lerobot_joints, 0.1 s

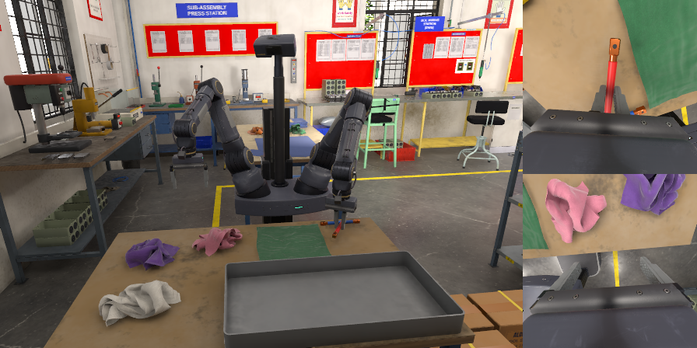R joints 21 -3 -2 107 -20 69 -17, 325 -398 214, 0 0 -100, 0 -100 0, 110. L joints -5 33 1 112 -32 42 0, 422 175 47, 0 0 -100, -52 -86 0, 14. Torso joints 479. Base. Camera 1583 -213 665, -95 7 -32, 8 100 -3
{"right_j1.pos": 21.1, "right_j2.pos": -2.7, "right_j3.pos": -2.1, "right_j4.pos": 106.7, "right_j5.pos": -19.8, "right_j6.pos": 69.1, "right_j7.pos": -17.2, "right_grip.pos": 100, "left_j1.pos": -4.9, "left_j2.pos": 32.7, "left_j3.pos": 1.3, "left_j4.pos": 112.0, "left_j5.pos": -31.7, "left_j6.pos": 42.0, "left_j7.pos": -0.1, "left_grip.pos": 13, "t1.pos": 479.1, "forward.pos": 0.0, "left.pos": 0.0, "turn_left.pos": 0.0}

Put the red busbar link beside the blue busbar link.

{"right_j1.pos": 21.1, "right_j2.pos": -2.7, "right_j3.pos": -2.1, "right_j4.pos": 106.7, "right_j5.pos": -19.8, "right_j6.pos": 69.1, "right_j7.pos": -17.2, "right_grip.pos": 100, "left_j1.pos": -2.8, "left_j2.pos": 31.6, "left_j3.pos": 3.3, "left_j4.pos": 113.7, "left_j5.pos": -33.4, "left_j6.pos": 42.0, "left_j7.pos": -8.4, "left_grip.pos": 0, "t1.pos": 479.1, "forward.pos": -0.1, "left.pos": 0.0, "turn_left.pos": 0.0}
